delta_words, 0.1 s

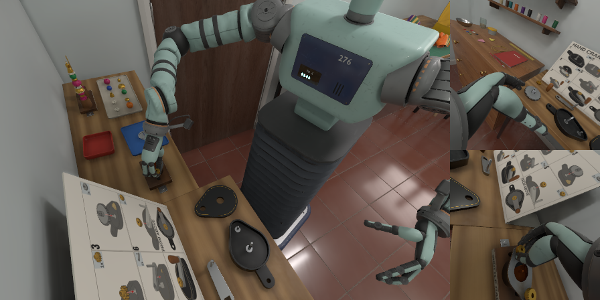R -157 541 377, 0 100 1, -32 1 -95, 10, tips 12 29 104, 20 53 106, 4 50 105. L 341 447 142, -88 45 12, 4 -19 98, 81, tips 13 10 103, 18 -89 104, 3 -89 105. Base. Camera 601, 6 76 65, 100 -8 0

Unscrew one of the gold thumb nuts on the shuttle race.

R right 1 down 1 ccw 27 close 10t502512496i499491497m500495498 L right 0 B500500500
